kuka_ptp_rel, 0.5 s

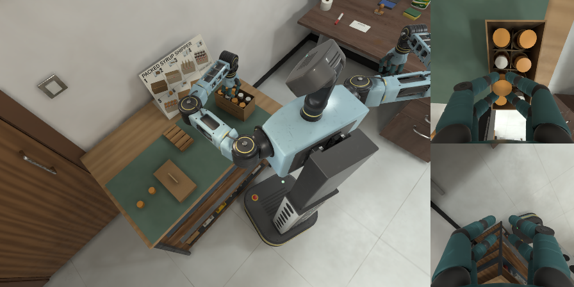R joints 77 125 -88 97 -84 81 -10, 189 -647 169, 0 0 -100, -95 32 0, 20, tips 19 -18 131, 19 18 131, -19 18 131, -19 -18 131. L joints 89 24 -91 86 -91 88 -5, 499 62 168, 0 0 -100, 38 -92 0, 8, tips 19 12 130, 19 -12 130, -19 -12 130, -19 13 130. Torso joints 777. Base. Camera -236 411 1148, 46 -12 -88, -46 -88 -12

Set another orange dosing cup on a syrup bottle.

R: PTP_REL {A1 0.02, A2 0.07, A3 -0.02, A4 0.02, A5 0.01, A6 -0.02, A7 -0.05}
R: GRIP(20.2)
L: PTP_REL {A1 -2.17, A2 -0.22, A3 -0.82, A4 -5.08, A5 -1.72, A6 -3.15, A7 -4.73}
L: GRIP(0.0)
